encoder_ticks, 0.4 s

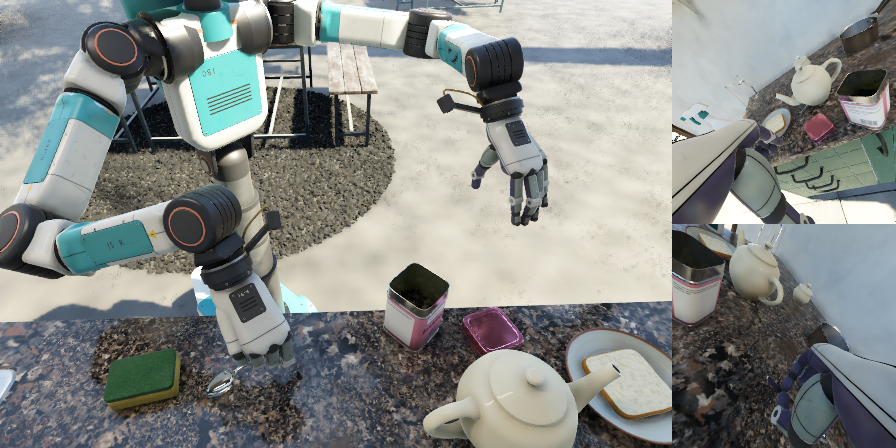R joints 39 50 -31 109 40 -87 45, 544 -291 67, -7 3 -100, 98 -20 -7, 0, tips 18 38 104, 20 54 102, 7 34 78, -9 29 70, -17 31 62. L joints 86 38 -78 83 71 -63 21, 656 130 157, 0 0 -100, -91 42 0, 93, tips 15 9 122, 21 -102 120, 4 -103 123, -13 -104 120, -28 -101 99. Torso joints 449. Camera 818 -439 572, -52 54 -66, 73 69 -1
2495,2617,1695,3284,2502,1057,2558,0,18,38,104,20,54,102,7,34,78,-9,29,70,-17,31,62,3026,2482,1162,2992,2859,1334,2292,93,15,9,122,21,-102,120,4,-103,123,-13,-104,120,-28,-101,99,449

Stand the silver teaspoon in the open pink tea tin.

2536,2613,1735,3285,2594,1045,2557,0,18,40,103,20,52,101,7,34,78,-8,29,69,-17,31,63,3025,2482,1161,2992,2858,1335,2292,93,15,9,122,21,-102,120,4,-103,123,-13,-104,120,-28,-101,99,450
